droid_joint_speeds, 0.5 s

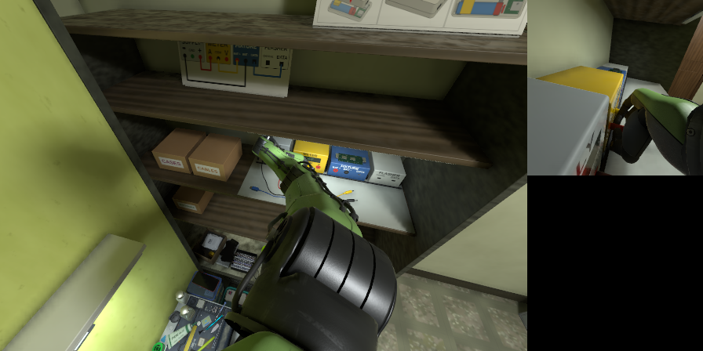R joints 19 53 44 -99 143, 258 -736 978, -9 -47 -88, -97 -14 18, 0, tips 14 37 105, 19 58 108, 6 45 63, -10 43 56. Torso joints 832. Base. Head -63 45. Camera 86 -68 1590, 33 -63 -71, -89 -46 0

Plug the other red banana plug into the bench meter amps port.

[-0.06, -0.01, 0.08, -0.07, 0.01, 1.00, 0.000, 0.000, 0.000, 0.000, 0.000, 0.000, 0.000, 0.000, 0.000, 0.000, 0.000, 0.000, 0.000, 0.000, 0.000, 0.000, 0.00, 0.00]
